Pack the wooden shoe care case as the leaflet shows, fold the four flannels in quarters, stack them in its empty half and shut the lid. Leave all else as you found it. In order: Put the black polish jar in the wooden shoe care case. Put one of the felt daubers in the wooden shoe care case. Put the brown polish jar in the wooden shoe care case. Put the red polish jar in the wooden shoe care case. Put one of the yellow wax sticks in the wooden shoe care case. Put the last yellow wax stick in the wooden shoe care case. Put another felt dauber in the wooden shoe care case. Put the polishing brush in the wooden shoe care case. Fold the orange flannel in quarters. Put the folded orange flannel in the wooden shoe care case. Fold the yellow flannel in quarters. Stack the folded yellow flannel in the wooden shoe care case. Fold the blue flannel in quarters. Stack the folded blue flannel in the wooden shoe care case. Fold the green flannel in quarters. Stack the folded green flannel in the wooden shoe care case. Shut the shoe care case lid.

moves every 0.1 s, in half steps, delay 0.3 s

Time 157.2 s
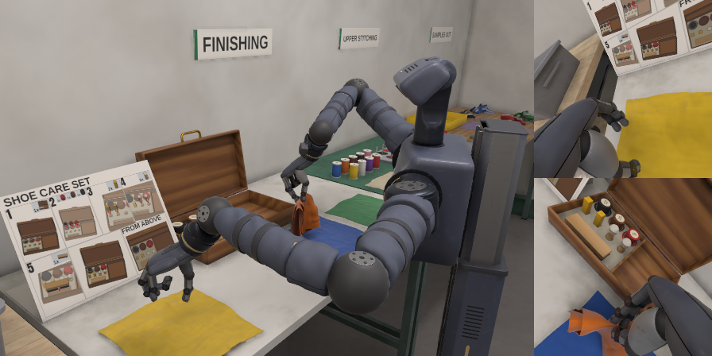C518 R528628593520597488414523546000t513529623i523544623m506544624r490543556l478542551e577556656 L454635467501600501599499488050t515486625i524420625m506420625r490460566l479461559e539591411

R509500519499512496500
R505500509500506498500
hold
R500500500
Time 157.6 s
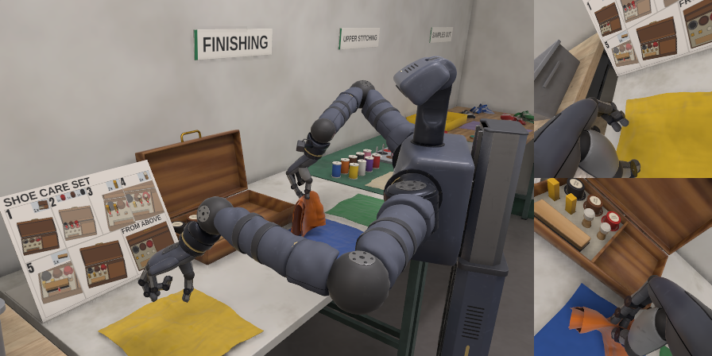C518 R532629600520597484423526559000t513529623i523544623m506544624r490543556l478542551e583558660 L454635467501600500599499488050t515486625i524420625m506420625r490460566l479461559e539591411

hold
hold
hold
hold
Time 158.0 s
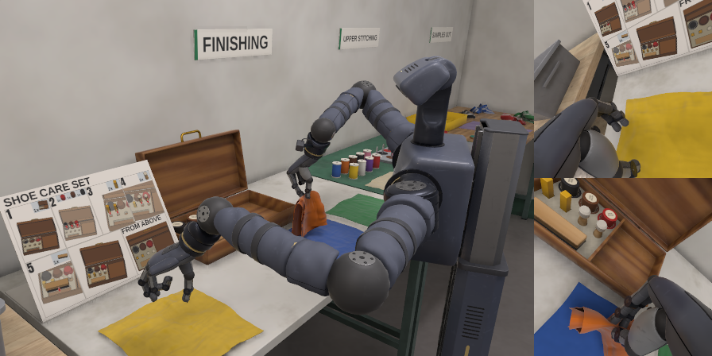C518 R532629601520597484425526560000t513529623i523544623m506544624r490543556l478542551e584558661 L454635467501600500599499488050t515486625i524420625m506420625r490460566l479461559e539591411

hold
R495502505
R489504510
R484508515500502500500
R478510517
R477510520500500498500
R475510520
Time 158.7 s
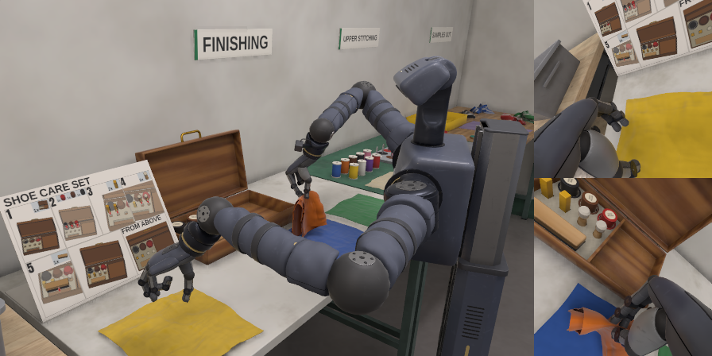C518 R531629602520597484424526560000t513529623i523544623m506544624r490543556l478542551e584559661 L454635467501600500599499488050t515486625i524420625m506420625r490460566l479461559e539591411

R477510520
R476510518498500500500
R477510520
R477510520500502498500e496502499
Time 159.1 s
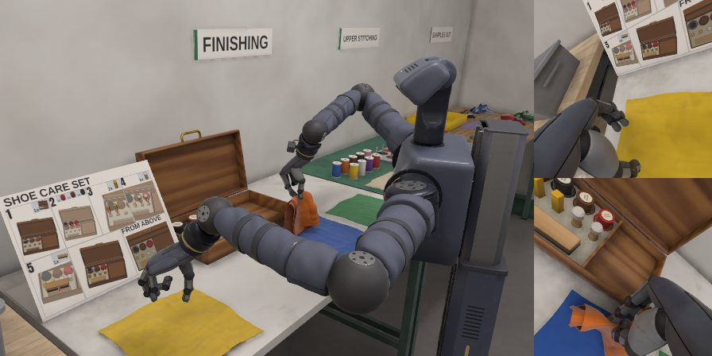C518 R526631606521596483425527560000t513529623i523544623m506544624r490543556l478542551e583561662 L454635467501600500599499488050t515486625i524420625m506420625r490460566l479461559e539591411

R477510520e493500497
R476510518e494504499
R476512518500500500500e494508501
R476514518e494508501
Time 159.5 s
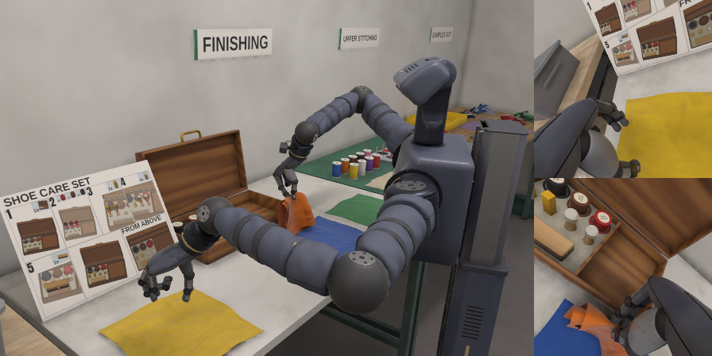C518 R521634610522596482425528560000t513529623i523544623m506544624r490543556l478542551e583563662 L454635467501600500599499488050t515486625i524420625m506420625r490460566l479461559e539591411

R477514520e494508501
R479514519e494508501
R478514517e494508501
R478514517e492508499
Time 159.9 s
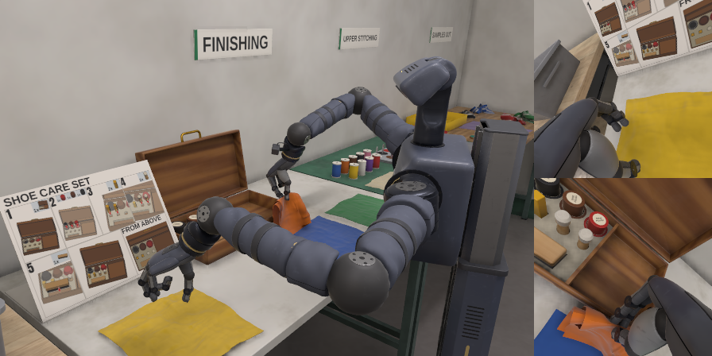C518 R516636614522596482426529560000t513529623i523544623m506544624r490543556l478542551e581564662 L454635467501600500599499488050t515486625i524420625m506420625r490460566l479461559e539591411

R477514520e492508499
R478514517
R480514515
R484510515
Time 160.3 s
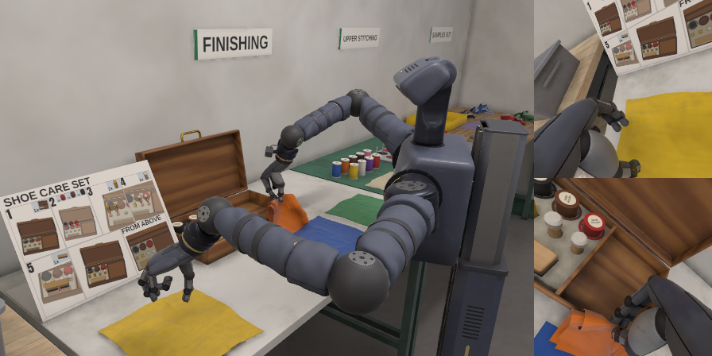C518 R511639618522596482426529561000t513529623i523544623m506544624r490543556l478542551e580566662 L454635467501600500599499488050t515486625i524420625m506420625r490460566l479461559e539591411

R488508512
R491506507
hold
R498500500
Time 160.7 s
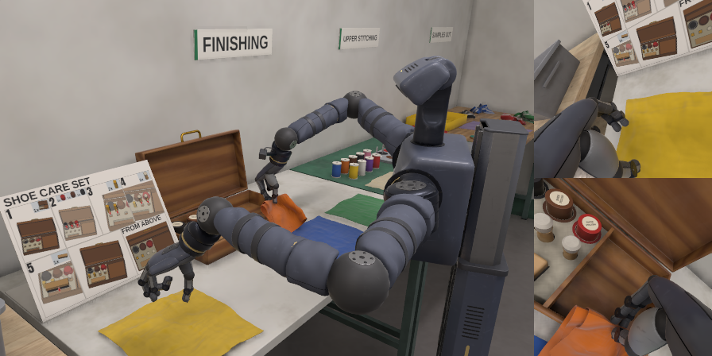C518 R507642621523596482426529560000t513529623i523544623m506544624r490543556l478542551e578567661 L454635467501600500599499488050t515486625i524420625m506420625r490460566l479461559e539591411

hold
hold
R497502505
R491504507500500502500
R486508512
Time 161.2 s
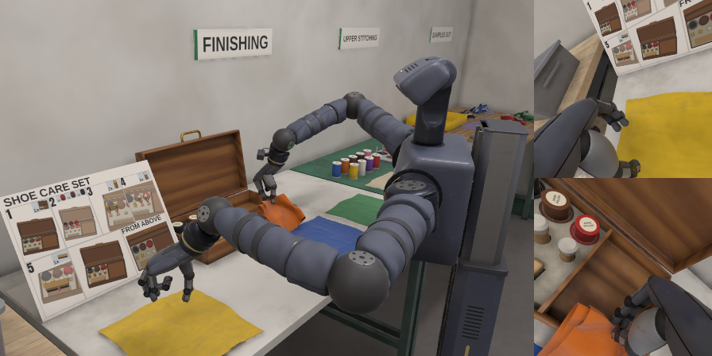C518 R505643622522596482426528561000t513529623i523544623m506544624r490543556l478542551e577568661 L454635467501600500599499488050t515486625i524420625m506420625r490460566l479461559e539591411

R480510515503500504500
R478512515503500504500
R480512515503500504500
R480512517503500504500
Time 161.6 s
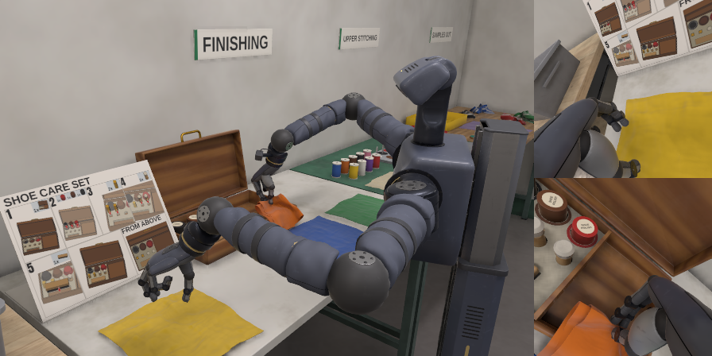C518 R503644624521596483425527561000t513529623i523544623m506545624r490543556l478542551e577569661 L454635467501600500599499488050t515486625i524420625m506420625r490460566l479461559e539591411

R480512517503500504500
R478512515503500504500
R478512515503500504500
R480512515503500506500
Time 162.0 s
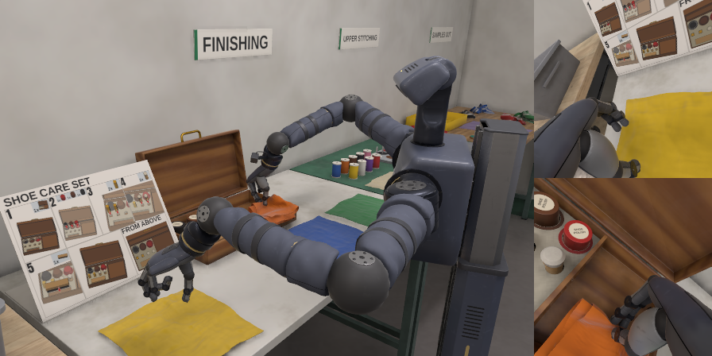C518 R499647628519597485425524561000t513529623i523544623m506545624r490543556l478542551e575570661 L454635467501600500599499488050t515486625i524420625m506420625r490460566l479461559e539591411

R480512517503500506500
R480512517505500505500
R482512515505500505500
R480512515505500507500
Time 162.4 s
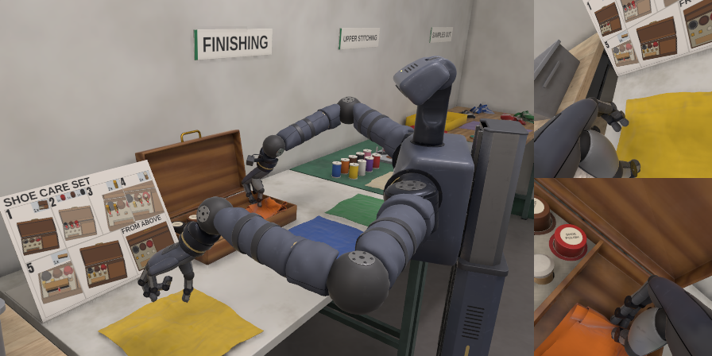C518 R494650631516598487424521561000t513529623i523544623m506545624r490543556l478542551e573572660 L454635467501600500599499488050t515486625i524420625m506420625r490460566l479461559e539591411

R480514515505500507500e491504495
R482516515505500507500e491504495
R482514515505500507500e491504495
R484514515505500507500
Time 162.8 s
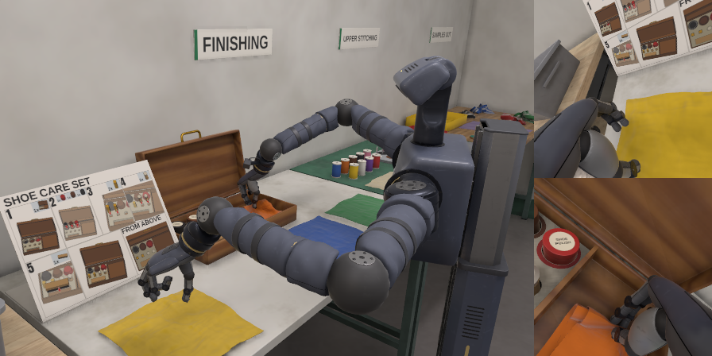C518 R489652635512599490423515562000t513529623i523544623m506545624r490543556l478542551e572574660 L454635467501600500599499488050t515486625i524420625m506420625r490460566l479461559e539591411

R487514510505500505500
R491512507505502503500
R495508505503500504500
R498504502
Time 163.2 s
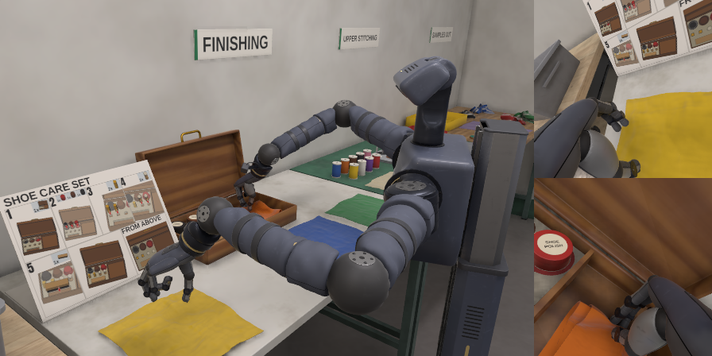C518 R486656638507600494422509562000t513529623i523544623m506545624r490543556l478542551e570575659 L454635467501600500599499488050t515486625i524420625m506420625r490460566l479461559e539591411

hold
hold
Rt506533486i495489494m498488491r500500501l500500501
Rt504520494i499501499m500501497r500499502l500500503
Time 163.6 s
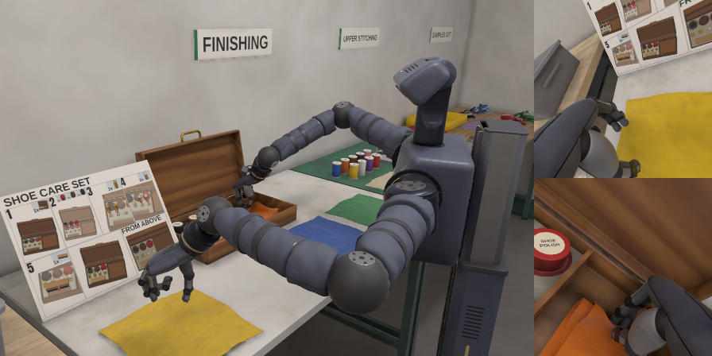C518 R485657639505600495422507562000t513529623i523544623m506545624r490543556l478542551e569576658 L454635467501600500599499488050t515486625i524420625m506420625r490460566l479461559e539591411

Rt502505500i501514503m500515501r500499505l501498506
Rt502498501i501517502m500517501r500498505l501498507
Rt501494502i500516500m499518501
Ri500511500m500509501r500500502l500499503
Ri500505500m500503500r500500502
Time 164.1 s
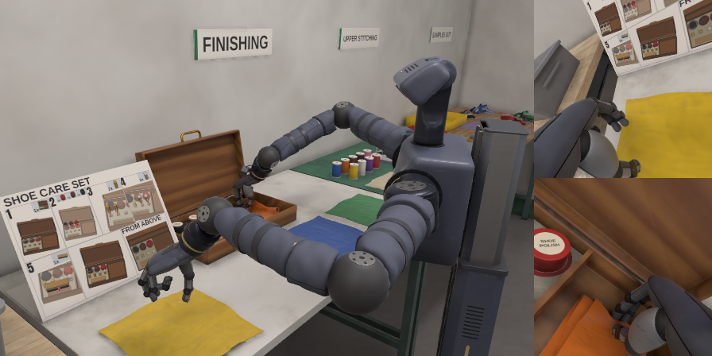C518 R485657639505600495422507562004t514535623i524553625m507554624r490542560l478540555e569576658 L454635467501600500599499488050t515486625i524420625m506420625r490460566l479461559e539591411

Rr500500502
Rm500499500r500500502
R500498500r500500502
R500496500
R500496500r500499501
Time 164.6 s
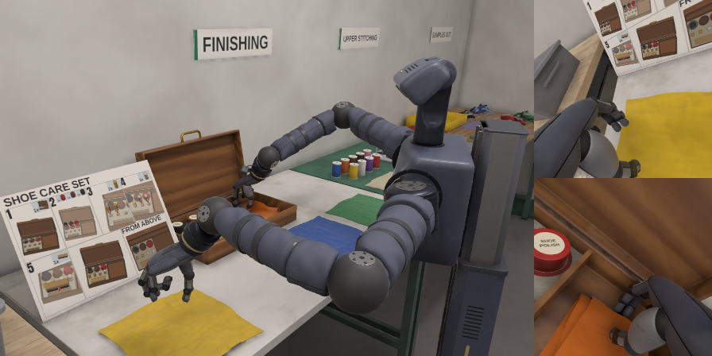C518 R485657639505600495422507562023t515528625i524566625m506566625r490541564l478539559e569576658 L454635467501600500599499488050t515486625i524420625m506420625r490460566l479461559e539591411

R500494500r500499501
R500494500
R500492500
R500492500
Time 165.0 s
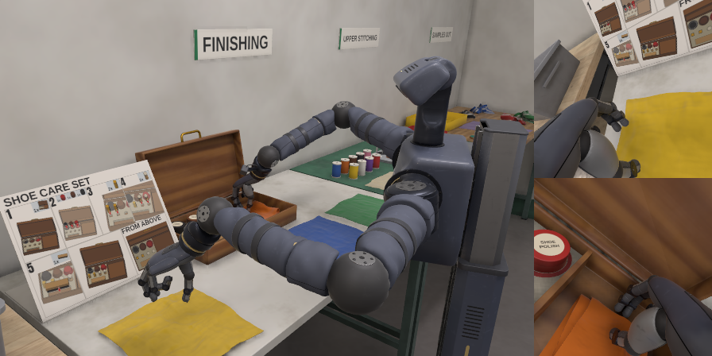C518 R485656639505600495422507562023t515528625i524566625m506565625r490540566l478539559e569576658 L454635467501600500599499488050t515486625i524420625m506420625r490460566l479461559e539591411

R500492500
hold
hold
hold
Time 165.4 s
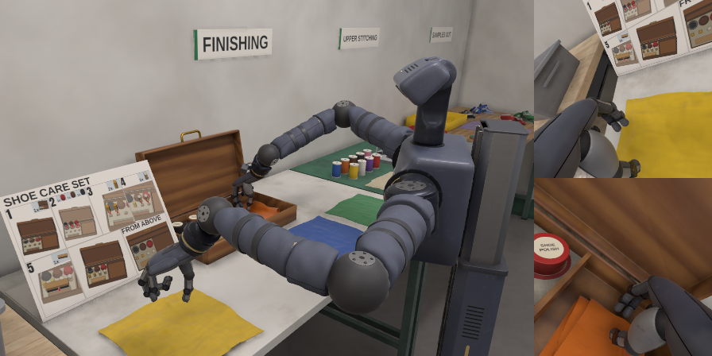C518 R484655639505600495422507562023t515528625i524566625m506565625r490540566l478539559e569575659 L454635467501600500599499488050t515486625i524420625m506420625r490460566l479461559e539591411

R500488502
R500472502
R500456500
R499446496
R498444484502496500500
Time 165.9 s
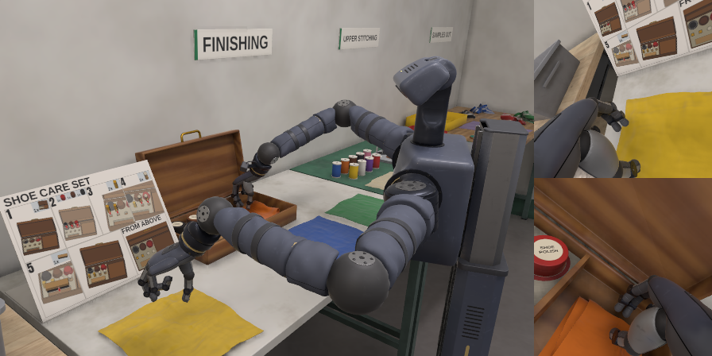C518 R484653639505600495422507562023t515528625i524566625m506565625r490540566l478539559e570574659 L454635467501600500599499488050t515486625i524420625m506420625r490460566l479461559e539591411

R500452472502492500500
R502464457502486502500
R502474447503484504500
R501480441501482504500
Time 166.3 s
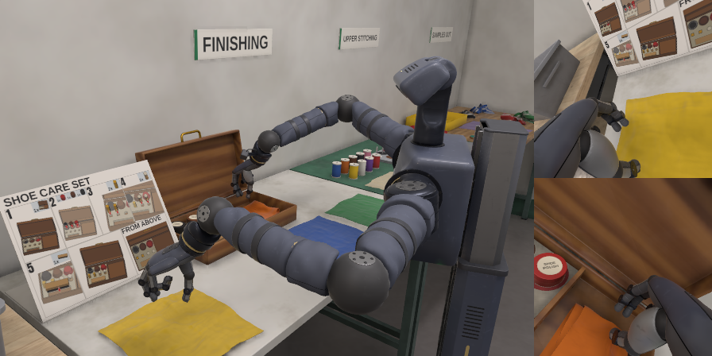C518 R484642637505600496421507561023t515528625i524566625m506565625r490540566l478539559e571570659 L454635467501600500599499488050t515486625i524420625m506420625r490460566l479461559e539591411

R501482441500482502500
R501482441500482502500e490482487
R503482441502480502500
R504482443503480504500
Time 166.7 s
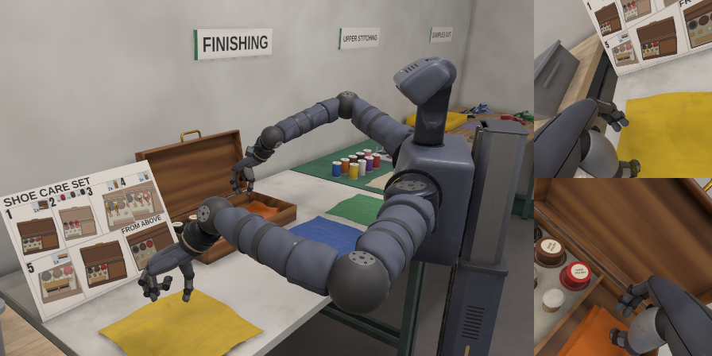C518 R484637626503600498414504551023t515528625i524566625m506565625r490540566l478539559e571567657 L454635467501600500599499488050t515486625i524420625m506420625r490460566l479461559e539591411

R502482443501482504500
R500484449500484502500
R501486455500486502500
R503490465500490502500
